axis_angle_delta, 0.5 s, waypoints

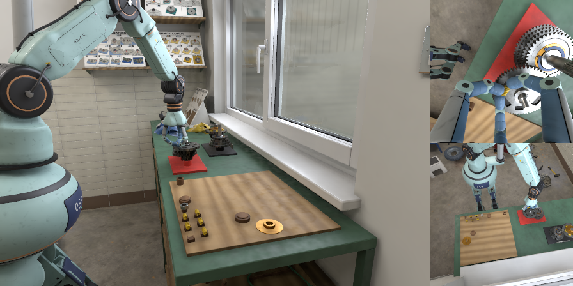R 384 355 101, 0 1 -100, 100 4 0, 13, tips 0 -4 129, 19 8 132, -17 7 132. Base. Camera 257 -753 403, 25 93 -26, 97 -26 -2

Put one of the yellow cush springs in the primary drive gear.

position: 0.0 0.0 -0.2; rotation: 0.55 -0.74 0.40 0.1; gripper: 1.5; thumb: 0.0 -0.2 0.0; index: 0.2 0.1 0.0; middle: -0.2 0.1 0.0
base: 0.0 0.0 0.0
